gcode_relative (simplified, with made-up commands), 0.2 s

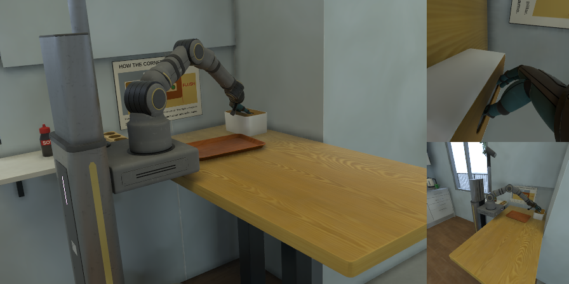R 654 304 40, 76 6 -65, -3 100 6, 55, tips 13 7 105, 17 74 106, 3 76 105. Base. Camera -459 -1183 414, 52 81 -26, 83 -55 -6

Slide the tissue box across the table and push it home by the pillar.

G91 G1 X-14.4 Y31.6 Z-0.9 A-0.1 B-0.2 C-1.2 S65.9
M100 (thumb) -1.0 -14.5 -1.8
M100 (index) 0.9 8.7 -2.0
M100 (middle) 0.0 5.1 0.0
